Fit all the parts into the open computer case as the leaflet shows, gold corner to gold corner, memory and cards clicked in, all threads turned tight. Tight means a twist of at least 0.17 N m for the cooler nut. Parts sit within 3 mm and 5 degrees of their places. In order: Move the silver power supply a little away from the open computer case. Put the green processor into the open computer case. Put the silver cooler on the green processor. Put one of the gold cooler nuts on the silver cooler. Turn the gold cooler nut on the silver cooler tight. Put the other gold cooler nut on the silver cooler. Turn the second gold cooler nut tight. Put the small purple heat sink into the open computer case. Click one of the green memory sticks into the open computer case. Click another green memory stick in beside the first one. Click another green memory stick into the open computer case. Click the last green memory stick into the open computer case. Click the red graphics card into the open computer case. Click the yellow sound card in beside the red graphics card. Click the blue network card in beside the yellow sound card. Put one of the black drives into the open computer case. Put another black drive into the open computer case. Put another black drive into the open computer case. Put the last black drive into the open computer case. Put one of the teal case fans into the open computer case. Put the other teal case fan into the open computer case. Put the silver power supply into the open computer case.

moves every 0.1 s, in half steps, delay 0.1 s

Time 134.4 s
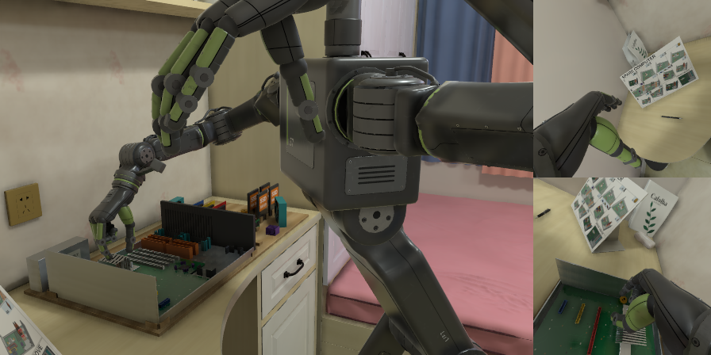C515 R419605486515598485426501433021t515522624i515572625m506543574r490541566l478539560e472553572 L498518342500600500597500524096t515512623i521394624m504394625r487393622l472396602e578518336

R471484491502580503500e491542467
R471494491504580502500e481546452
R472502488506578501500e473552435
R472514488506578501500e471554422
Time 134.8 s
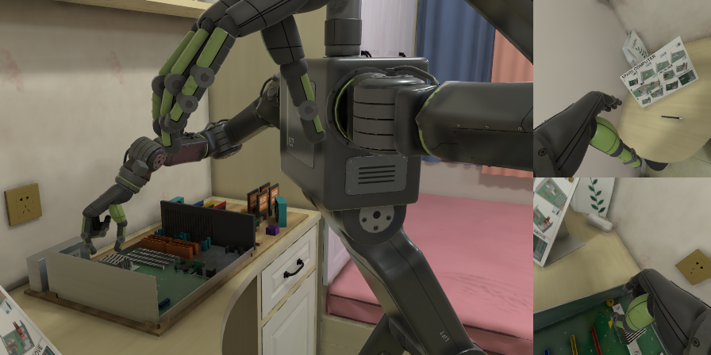C515 R413602484504598482402500479021t515522624i515572625m506543574r490541566l478539560e470560566 L498518342500600500597500524096t515512623i521394624m504394625r487393622l472396602e578518336

R476526490506574501500e473552418
R483546493504558499500e484544430
R489556495503538498500
R494548499503520498500
